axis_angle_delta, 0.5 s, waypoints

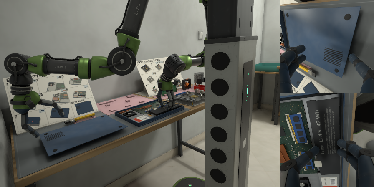R 199 22 41, 4 1 -100, -98 17 -3, 39, tips 0 -26 145, 12 30 147, -12 30 147. L 366 556 98, -9 -47 -88, 15 87 -48, 96, tips 0 57 145, 12 -56 146, -12 -55 146. Base. Camera -351 770 343, 68 -69 -24, -73 -68 -9

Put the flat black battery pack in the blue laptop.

right position: -0.1 -0.1 -0.4; rotation: -0.99 -0.03 0.16 0.7; gripper: 2.4; thumb: 0.0 2.9 -1.2; index: 0.0 -2.3 -0.7; middle: 0.0 -2.4 -0.8
left position: 0.0 0.0 0.0; gripper: 9.6; thumb: 0.0 0.0 0.0; index: 0.0 0.0 0.0; middle: 0.0 -0.1 0.0
base: 0.0 0.0 0.0
